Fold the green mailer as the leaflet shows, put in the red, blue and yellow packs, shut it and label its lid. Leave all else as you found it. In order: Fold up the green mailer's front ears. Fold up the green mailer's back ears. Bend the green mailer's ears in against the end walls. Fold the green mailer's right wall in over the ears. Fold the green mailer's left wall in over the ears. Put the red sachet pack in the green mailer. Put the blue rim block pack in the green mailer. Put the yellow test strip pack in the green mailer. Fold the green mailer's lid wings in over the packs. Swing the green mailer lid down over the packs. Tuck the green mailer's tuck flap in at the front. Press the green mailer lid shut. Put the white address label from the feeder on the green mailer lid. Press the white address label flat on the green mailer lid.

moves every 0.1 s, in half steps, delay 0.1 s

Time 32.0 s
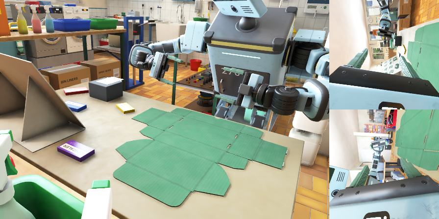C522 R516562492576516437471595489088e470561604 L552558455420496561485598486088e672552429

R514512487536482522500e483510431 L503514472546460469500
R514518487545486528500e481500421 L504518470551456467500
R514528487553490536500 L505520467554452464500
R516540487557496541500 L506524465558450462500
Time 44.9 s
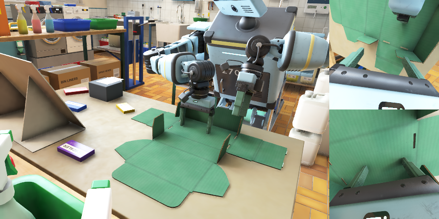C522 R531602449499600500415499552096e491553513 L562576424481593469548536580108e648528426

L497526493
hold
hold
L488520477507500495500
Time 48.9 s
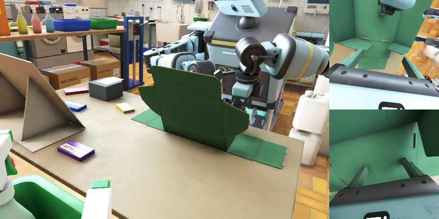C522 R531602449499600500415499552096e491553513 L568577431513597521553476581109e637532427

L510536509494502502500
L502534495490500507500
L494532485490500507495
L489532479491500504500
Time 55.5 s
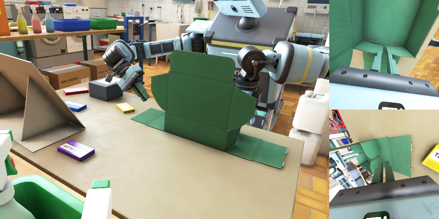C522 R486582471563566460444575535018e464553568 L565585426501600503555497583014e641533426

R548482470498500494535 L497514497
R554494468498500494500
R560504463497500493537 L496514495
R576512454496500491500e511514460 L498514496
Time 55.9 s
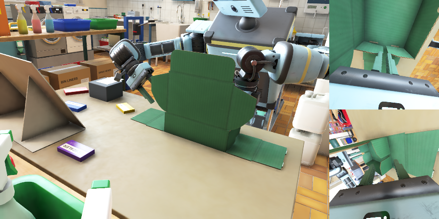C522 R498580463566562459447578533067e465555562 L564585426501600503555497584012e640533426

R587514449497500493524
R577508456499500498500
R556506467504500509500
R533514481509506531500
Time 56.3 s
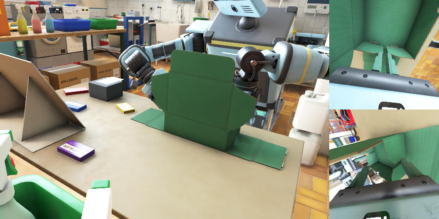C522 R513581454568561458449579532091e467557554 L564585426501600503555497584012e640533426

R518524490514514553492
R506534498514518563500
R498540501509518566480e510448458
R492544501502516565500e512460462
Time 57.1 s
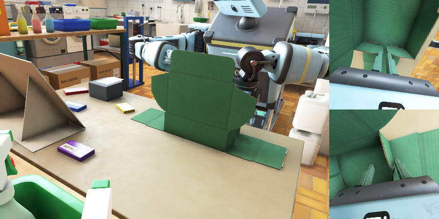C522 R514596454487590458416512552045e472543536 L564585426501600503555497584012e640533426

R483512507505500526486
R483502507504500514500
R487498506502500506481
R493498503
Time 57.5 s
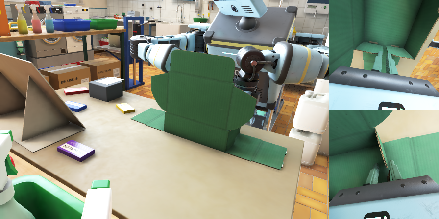C522 R511597455475588460415500553017e473542534 L564585426501600503555497584012e640533426

R498498501500500500491
R499500498
R499502498
R499514498
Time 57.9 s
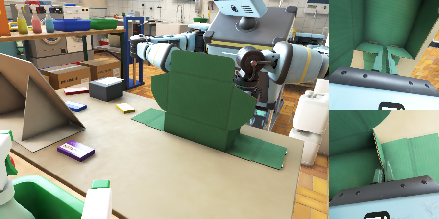C522 R510597456475588460415500553005e473542534 L564585426501600503555497584012e640533426

R499524498
R501530497
R502532499e500510500 L499514498501500497500
R501540502502500499500
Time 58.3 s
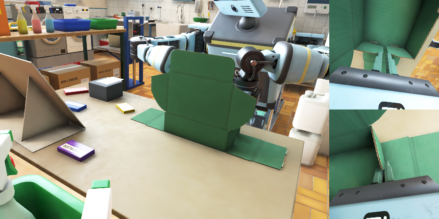C522 R510600455475588460415500553005e473543534 L564585426501600503555497584012e640533426

R501544502
R500544504 L500512496
hold
hold
L498512496
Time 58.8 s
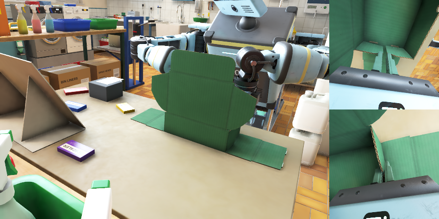C522 R510600455476589461415501553006e473543534 L564585426502600503555497583012e640533426

R500528504499500503522
R500502504
R499480503
R497464499
R497448499e497468503
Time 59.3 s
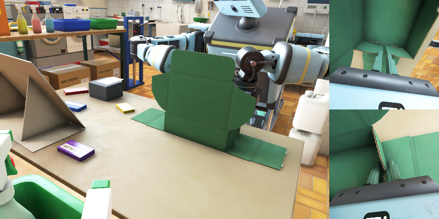C522 R511597456476589461415500553028e473542534 L564585426502600503555496583012e640533426

R499432498e500458500
R492420506502500499472e497454508
R478416520511500495500
R451436539523500488500
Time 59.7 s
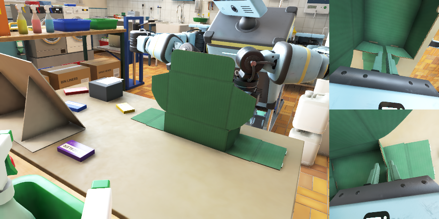C522 R509582457476589462415500553014e472532537 L564585426502600503555496583012e640533426

R422470556538500477500
R405502567545500472500 L502512495
R404522570538498473500e475514559 L508514492
R412542564526498475500e477520562 L513516490
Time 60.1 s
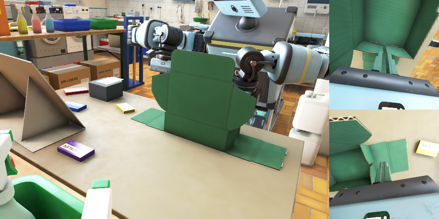C522 R493577470493599487415501553000e466532549 L564585426502600503555496583012e640533426

R423562558512500477500e479532568 L515516489
R435572550501500482500e483536571 L509516492
R448570542496500486500e488532562 L507516495
R466550528496500491500
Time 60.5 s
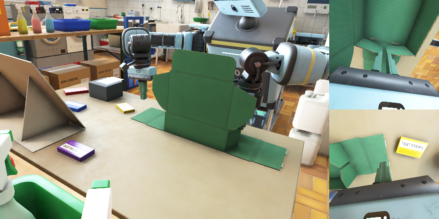C522 R479588482508600495415510552000e463537561 L567586425502600503555496583013e642533426

R485522511
hold
hold
hold
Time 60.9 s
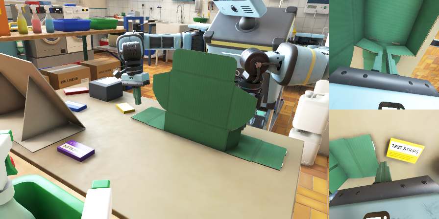C522 R474595486512599493416514552000e462540567 L567586424501600503555497583013e643534426

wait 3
R502500499
hold
R500500500
hold
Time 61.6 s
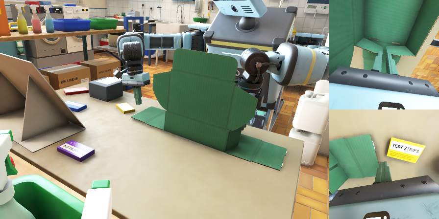C522 R474594486512599493416514552000e462540567 L567586424501600503555497583013e643534426

hold
R499516498 L503514497499500498508
R499532498 L503512497
R503536497
R507528495
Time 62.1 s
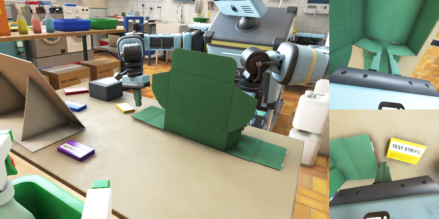C522 R475598486512599493416514552000e463542567 L567585424501600502555497583020e643533426

R505516496
hold
hold
hold
L499516498502500499500
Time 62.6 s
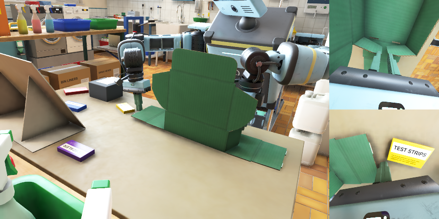C522 R475601486512599493416514552000e463543566 L567585424502600502555497583020e643533426

hold
hold
R510502493493500490500 L501516497499500498506
R519502488489500479500 L504516498
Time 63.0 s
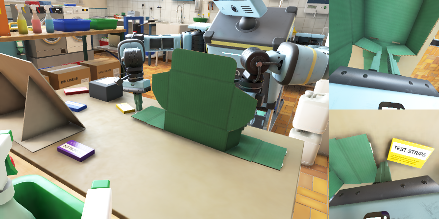C522 R476601485514599491416517552000e463544567 L567585424501600503555497583020e643533426

R517500488485500471500
R510494489482500469500
R508484483477502462500 L500518500502500499500
R511474476474500455500e500512520
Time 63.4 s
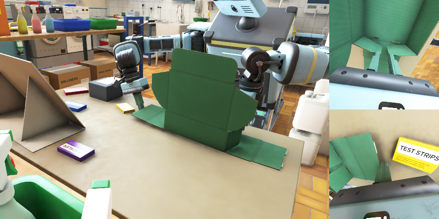C522 R479600483533592479422539548000e463546570 L567585424501600502555497583025e643533426

R515460469473500453500 L496520502
R516448467475500457500 L493520503501500497496
R519442468482500469500 L488518507
R522444466490500482510 L486516508502500499495
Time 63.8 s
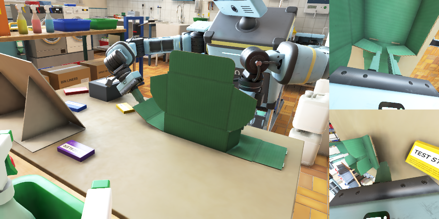C522 R482590477561570462441572537000e463549573 L566585425502600503555497584020e642533426

R529450466494500492509 L488516507
R534460468498500494524 L489516505500500500497
R540470467498500494500
R547480467498500494540e502494475
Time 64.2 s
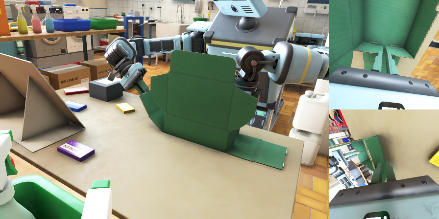C522 R488581470564566460444575534019e463548569 L564585426501600503555497584013e640533426

R555494465498500494527
R563506464497500493537
R579514455497500493500 L500512500501500497500
R586514447495502493524
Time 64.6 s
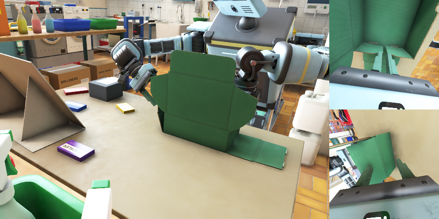C522 R503580461568561459448579532078e464550560 L564585426501600503555497584013e640534426

R576510454499500498500e513506451
R556504467504500509500e510484457 L501514497
R535512480512506532500
R519526489517514554492
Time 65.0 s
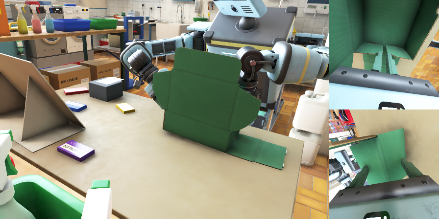C522 R515582453561568459442574536091e466548550 L564585426502600503555496584012e640534426

R507536495513518564500
R498544501507516567479
R491546504503516566500
R489546505499514564487
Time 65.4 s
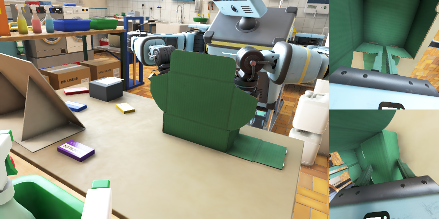C522 R516590453517590460421537548070e469536542 L564585426502600503555497584013e640534426

R487542506497510558500e524478455
R485538505494506553488e524480459
R483526505498504540500
R483512507505502526485
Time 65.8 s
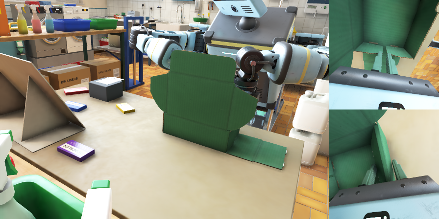C522 R514597454483589458415509552045e473532535 L564585426502600503555497584013e640533426

R482504510506500513500
R483500507502500506480
R487498506 L500514500
R494500501503500501490
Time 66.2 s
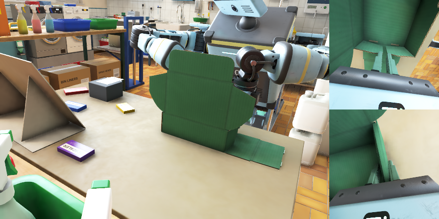C522 R510597456475588459415500553014e474531533 L564585426502600503555497584013e640533426

R498500496503500501493
hold
R501500497
R503502497
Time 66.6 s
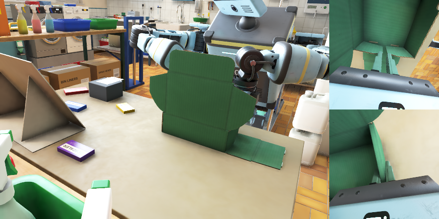C522 R510597456475588460415499552009e474531533 L564585426502600503555497584013e640533426

R503512497
R503524497
R503536497
R503548497
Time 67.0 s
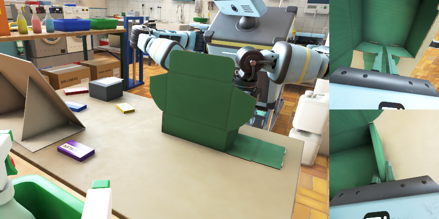C522 R510598456474588460415499552010e474532533 L564585426501600503555497584013e640533426

R502552499501502497500
R502556499
R502556499
hold
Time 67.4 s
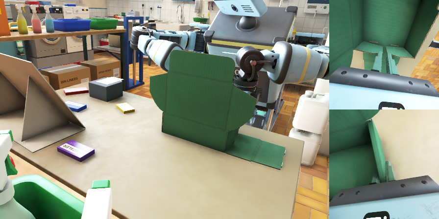C522 R510599456475588460415499552010e474533533 L564585426501600502555497584013e640533426

hold
R501554497499502498503
hold
hold
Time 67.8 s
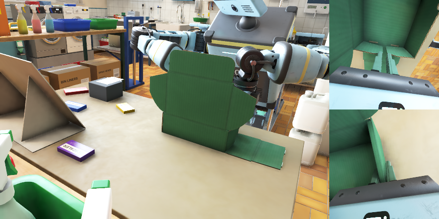C522 R511599456477590462415500552012e474533533 L564585426501600502555497584013e640533426

R498548496495502504500
R498544494493502505495 L502508499
R498528494e502508495 L502486499500498500500
R499514494 L506462493496488502487
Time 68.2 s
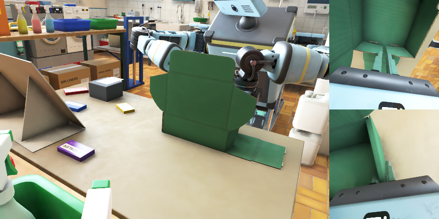C522 R511600456477590462415500552010e474533533 L564585426502600503554497584013e640533426

R499510494493502505500 L530460474494454502500
L556478458496422502500e556480498
L572498449500406500500
L574510448503404501500
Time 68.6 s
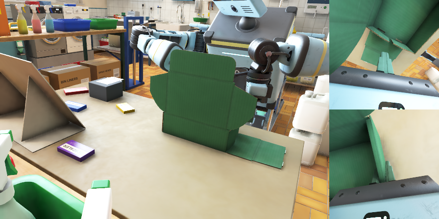C522 R511599456477590463415499552009e474532532 L575578419500600500507500600000e651529426

L574522448503404501500
L575530446505406502500e568514505
L578546444509408507500e574520509
L577558447511416510500e578528514
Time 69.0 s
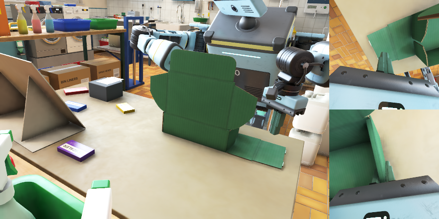C522 R511599456477590462415499552009e474532532 L591584407496600503440495580000e667533426

L564556457511434510500
L545544468510454509500
L521526482504476505500
L506510493
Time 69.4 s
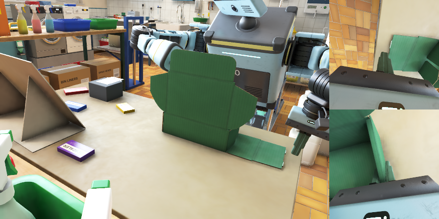C522 R511599456476590463415499552009e474532533 L601594400488599507416486552000e677538429

L499502498500500500500
hold
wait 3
L498500501
hold
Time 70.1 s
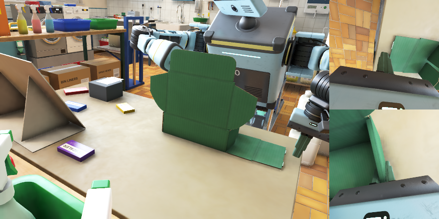C522 R511599456476590463415499552009e474532532 L601594400488599507416486552000e677538429

hold
hold
R498512494490502498500 L499518507500496500500
R496512495488502492500 L495534513500492500500
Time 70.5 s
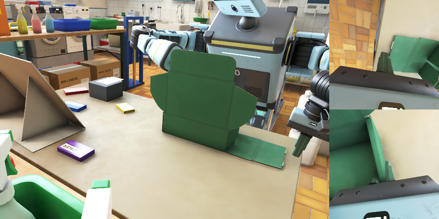C522 R511599456478590462415501552009e474532533 L601595400488599507415486551000e677539429

R496512495488502492500 L492536512
R496512495489502494500 L488526507502498504500
L482512508510500518500
L477500512519500533500
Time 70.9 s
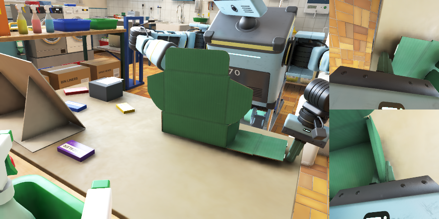C522 R510599456483589459415508552009e472533536 L598600403482598510415480549000e678542429

L477490512528500549500
L477478512534502557500e544524520
R498514494495502504500 L476462510531500556500e533520516
R499514494497502508500 L472448512525500548500e523516512
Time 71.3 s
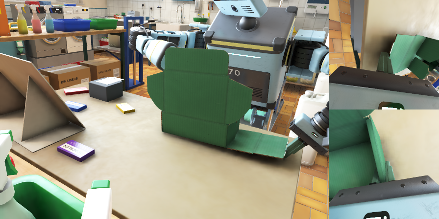C522 R510599456482589459415507552009e472533536 L595597405452583528428444541000e684546432

R499514494498500512500 L470442515518500531500e509506505
R499514494498500512500 L468442516510500518510e500496500
R499514494497500508500 L462448519505500511509e491492495
R499514494496500506500 L460460519504500505527e486492493
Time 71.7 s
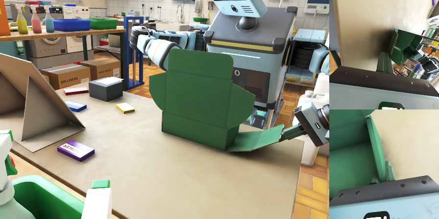C522 R511599456477590462415500553009e474532533 L587583410435566537442425533008e686547433

L454472524503500503500e481494491
L447482528502500506540
L443496529503500507527
L436506534505500507537
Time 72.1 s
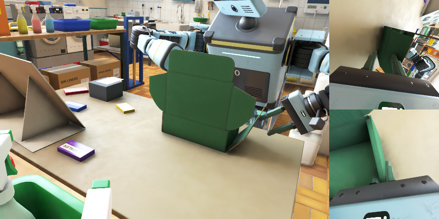C522 R511599456476590463415499553009e474532532 L578578415433564538445423532048e683546431

L422514541505500507500
L410514548503500507524e445514484
L422510541501500502500e448500486
L443504529494498492500
